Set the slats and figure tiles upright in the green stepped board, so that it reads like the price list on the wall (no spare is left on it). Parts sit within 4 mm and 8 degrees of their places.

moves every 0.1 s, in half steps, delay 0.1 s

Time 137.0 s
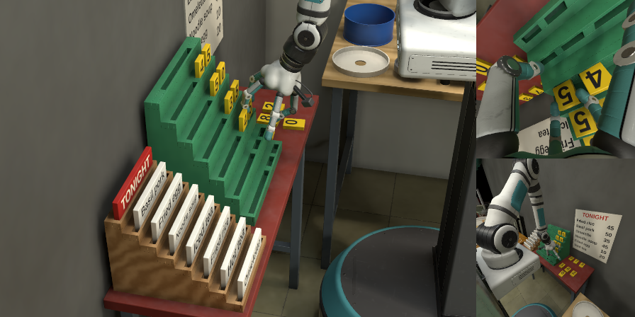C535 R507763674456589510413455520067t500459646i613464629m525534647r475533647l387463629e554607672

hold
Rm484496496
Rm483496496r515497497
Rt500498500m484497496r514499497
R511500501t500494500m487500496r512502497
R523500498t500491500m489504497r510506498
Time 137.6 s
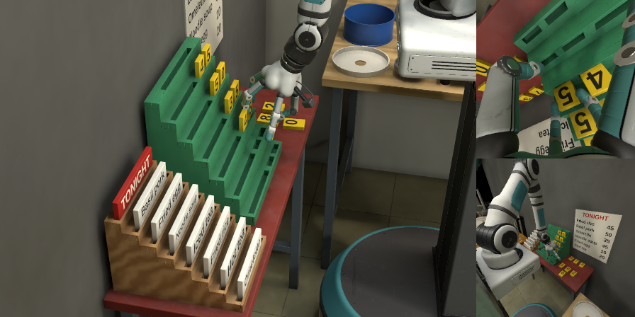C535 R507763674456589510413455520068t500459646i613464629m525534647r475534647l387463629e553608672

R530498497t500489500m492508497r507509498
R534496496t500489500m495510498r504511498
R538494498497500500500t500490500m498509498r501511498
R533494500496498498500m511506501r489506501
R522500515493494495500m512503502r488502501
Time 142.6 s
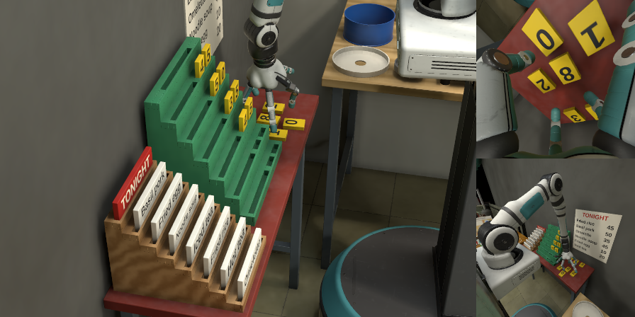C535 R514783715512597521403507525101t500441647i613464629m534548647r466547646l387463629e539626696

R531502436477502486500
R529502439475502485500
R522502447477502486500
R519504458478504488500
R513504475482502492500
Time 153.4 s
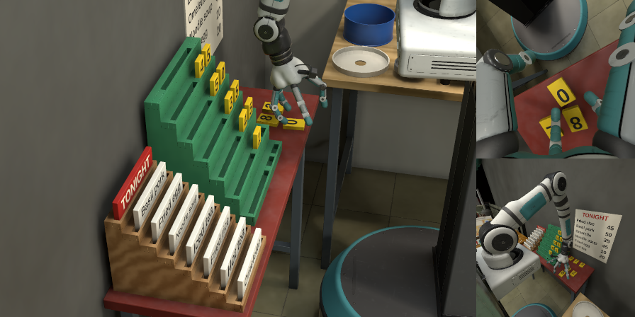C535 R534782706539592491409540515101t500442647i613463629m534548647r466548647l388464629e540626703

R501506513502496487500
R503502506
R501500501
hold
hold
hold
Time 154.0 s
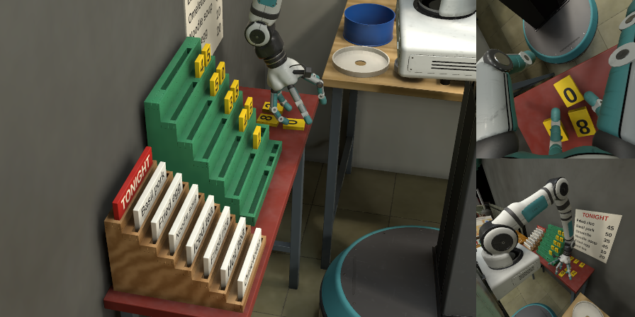C535 R535783709546588493413547514101t500442647i613463629m534548647r466548647l388464629e538631704

hold
R501500499
hold
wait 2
R497508500t500503500m498497500r502497500
R494518503t500507500m496494500r504494500
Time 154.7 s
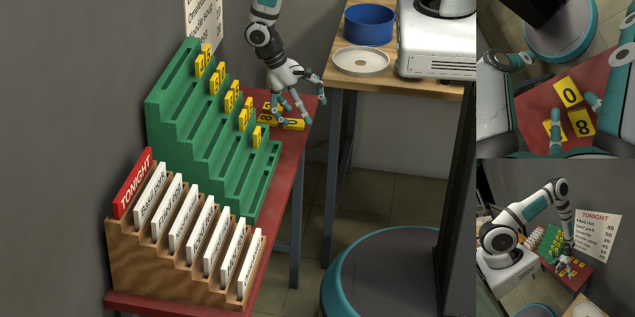C535 R534783708546589493413546514101t500442647i613463629m534547647r466548647l388464629e538631704

R494524503499500499500t500510500m494492500r506492500
R494524503t500511500m493491500r507491500
R499520501t500511500m493490500r507490500
R499514501t500502500i499500501m499499500r501499500
R500508500t500502500m499499500r501499500l502500501
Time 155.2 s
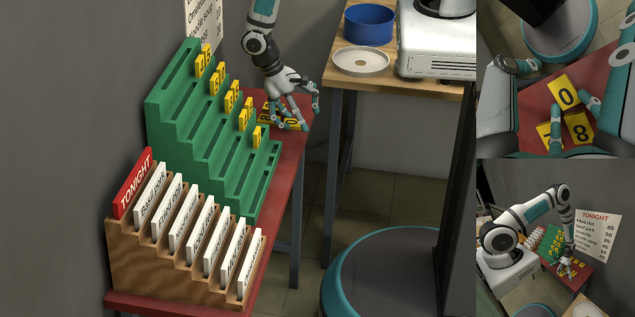C535 R533789709547588492413547514073t500456647i613463629m527536647r473536647l388464629e535637705

R500504500t500501500i498500501m499500500r501500500l502501502
Ri499501501l502501502
R501500501i499500501
Ri498501501
Rl501500501
R503496500
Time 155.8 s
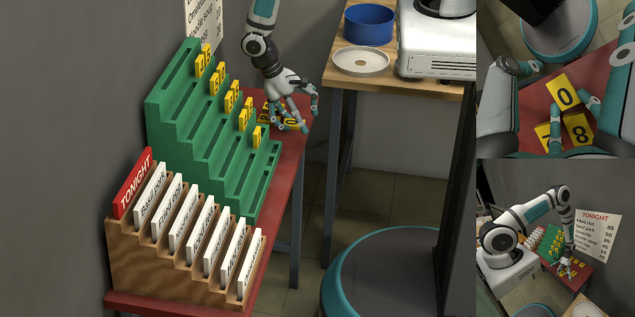C535 R532790709547588492413547514073t500457647i610464632m527536647r473536647l390465632e534638705

R503490500
R506486500i501500500
R507484499
R508484500
R508484500
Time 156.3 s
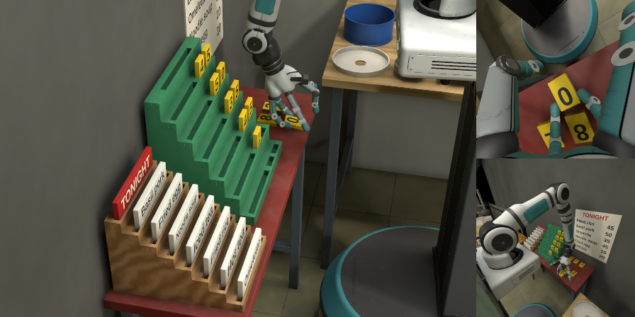C535 R533788708546588492413547514073t500457647i610464632m527536647r473536647l391465632e535636705

R507486499
R506492500
hold
R503498500
hold
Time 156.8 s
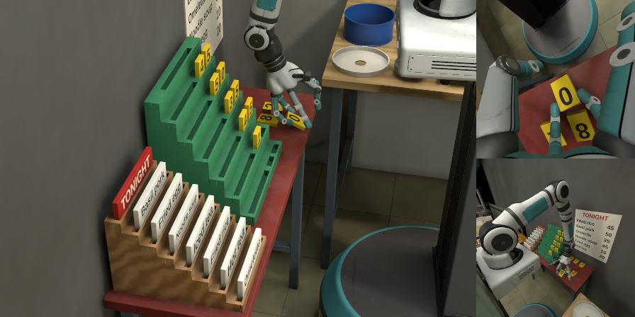C535 R534786708547588492413547514073t500457647i610465632m527536647r473536647l391465632e537634705

hold
Rt500502499m498498499r502498499
R501498501t500503499i496501503m497497499r503497499l503501502
R501492501t500503499i494502505l505501504
R501484499500500503500t500503499i494502505m496497499r503497499l506502505
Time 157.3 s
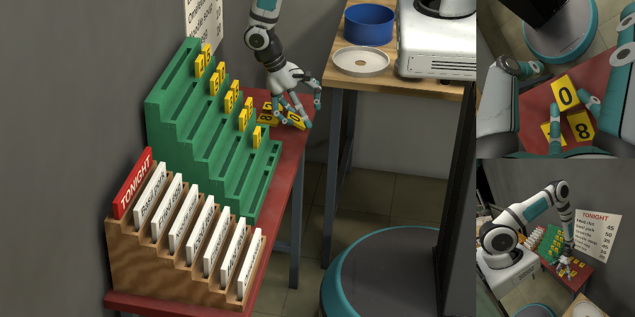C535 R535785708547588492413547514070t500459646i608465633m527535646r473535646l392465634e537634705

R498474483498504513500t500503499i494502505l506502505
R492464467496506525500
R484460450494508532500t500501500i497501502l502501502
R478458437495510534500i499500500
R472458428500508535500r504499500l499500499
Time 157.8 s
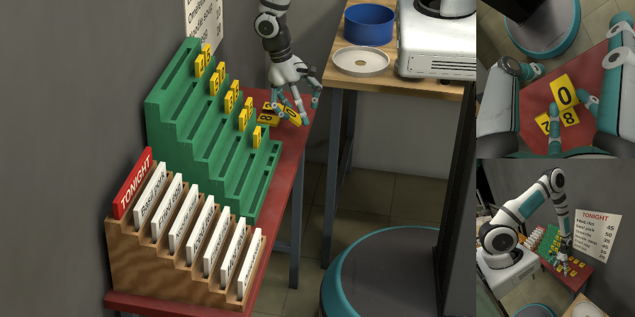C535 R531778700529595488406530517066t500462645i601467639m526533646r473533646l398467638e542623701

R470456428501506537500i499500501l498499498
R472458431505506536500i497501502m497499500
R475462436510506534500
R477468442514502533500i499500500
R480476451514502533500t500497501i515495488m498500500r503500500l489496491
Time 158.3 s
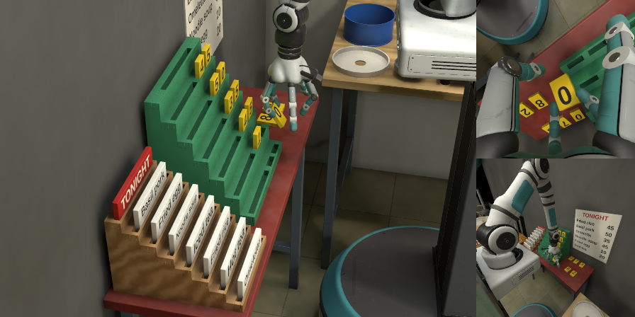C535 R522767681496600494403498523066t500462645i598468641m526533646r473533646l400467640e552608686

R481486461513502532500i512496491m497500500l488496490
R480496469511500527500i512496491r504500500
R481502476507500523500m496500500l493498494
R487506485506500519500r505500500l496499496
R492504491504500513500m495499500
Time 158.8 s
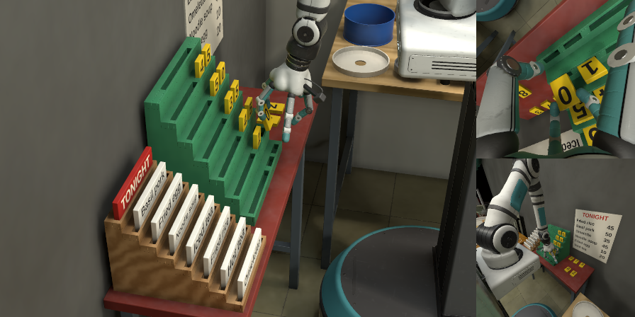C535 R517766672472596505407471522068t500460646i612463630m526534647r474533647l389464631e555606674

R497504497502500509500i502500498m494499500r505499500
R500502500r506499499
Rm494498499
Ri503499497m493498499
Rr507498499
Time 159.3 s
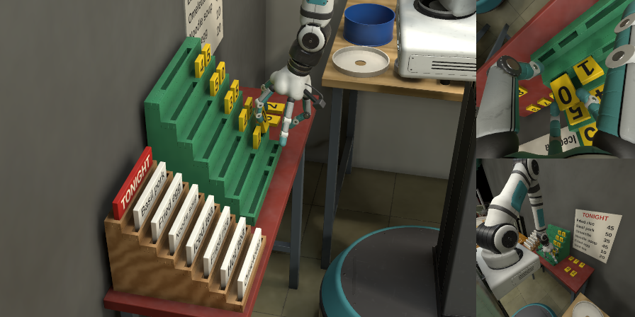C535 R515767672467594506408466521068t500460646i611464631m526534647r474534647l387463629e553608671

hold
Ri502499498m492498498
Rr508498498
R501498504
Rm492499498
Rm491499498r509499498
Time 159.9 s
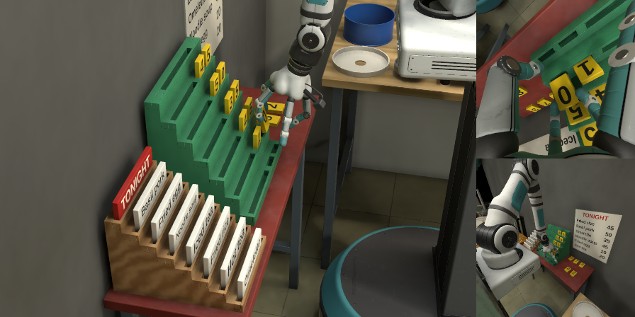C535 R515767672467594506408466521067t500460646i613463629m526533647r474533647l387463629e553608671

hold
hold
R499506501503502503500m490499498r510498498
R494514503
R491516502501502501500
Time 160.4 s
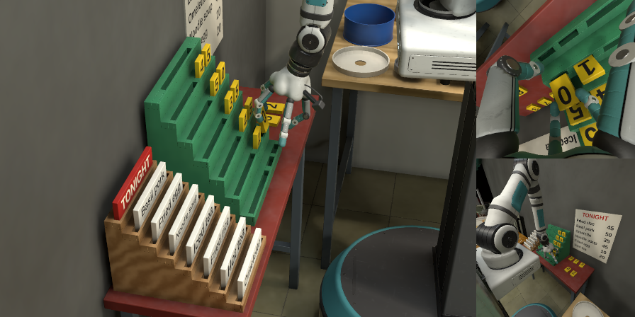C535 R515768672466594508409465522067t500460646i613463629m526533647r474533647l387463629e553608671

R493512504r511498498
R493504504m489499498
R493500504
R496502504r512498498
R501504501m488499498
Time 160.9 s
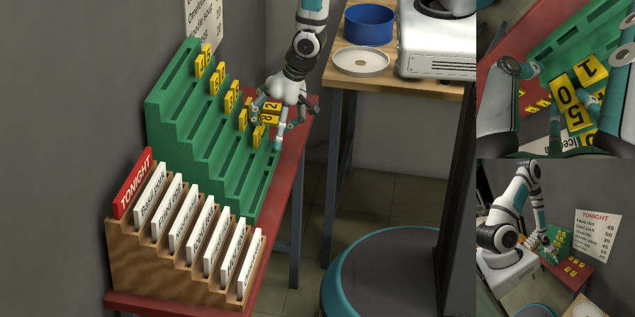C535 R512770672466594508409465522067t500460646i613463629m525533647r474533647l387463629e550611671

R513506499
R521508497
R519510497r513498498
R511512498r513498497
R508510500m487499497
